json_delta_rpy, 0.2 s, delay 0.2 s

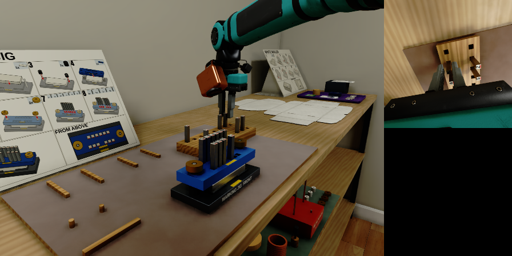R 695 -411 75, 0 0 -100, -100 1 0, 19. Camera 288 272 258, 60 -75 -28, -79 -62 -1

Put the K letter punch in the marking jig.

{"arm": {"position": {"x": 0.4, "y": -0.3, "z": 0.3}, "grip": 0.00}}
